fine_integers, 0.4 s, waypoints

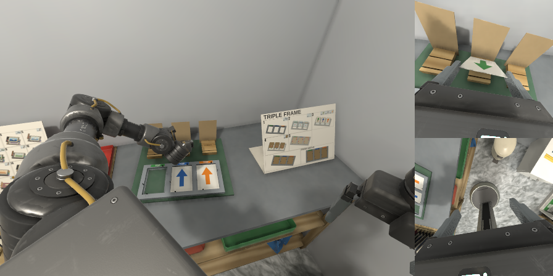R 379 -74 409, 0 0 -100, 0 -100 0, 110. L 507 593 128, 57 62 -53, 74 -68 0, 100. Head 42 41. Camera 112 55 732, 56 50 -66, 67 -74 0
37855,-7393,40893,-31404,-1,-2,11000,50736,59345,12796,-22480,-9863,-12424,9984,7319,7195

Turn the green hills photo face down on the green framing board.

37955,-7265,40867,-31413,-22,10,11000,48420,56894,4958,-23470,-10282,-11110,9308,7316,7196
